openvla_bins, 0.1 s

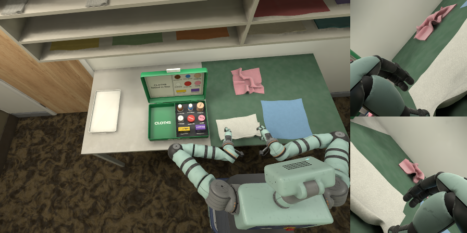R 528 108 1160, 2 6 100, -16 -98 6, 42, tips 12 13 104, 18 67 105, 3 67 106. L 326 120 1172, 9 6 99, -5 100 -5, 42, tips 13 -12 104, 18 -67 105, 3 -67 105. Base. Camera 1209, -7 -39 -92

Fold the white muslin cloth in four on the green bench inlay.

127 125 124 124 126 122 153 128 126 128 128 129 128 128 128 128 128 126 124 126 129 134 154 128 130 128 128 128 128 128 126 128 128 128 128
